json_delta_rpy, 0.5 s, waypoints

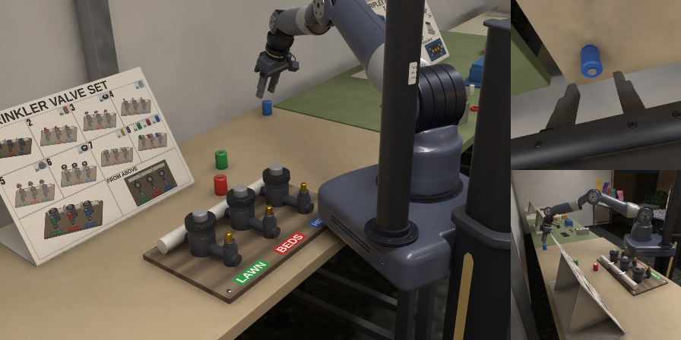R 795 -23 75, 31 15 -94, -45 89 -1, 46. Base. Camera -733 684 646, 82 -36 -44, -42 -91 -5

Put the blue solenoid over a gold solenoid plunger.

{"arm": {"position": {"x": -0.5, "y": -2.0, "z": -39.2}, "rotation": {"roll": 0.0, "pitch": 0.1, "yaw": 0.0}}, "base": {"forward": 0.1, "left": -0.1, "turn_left": 0.0}}
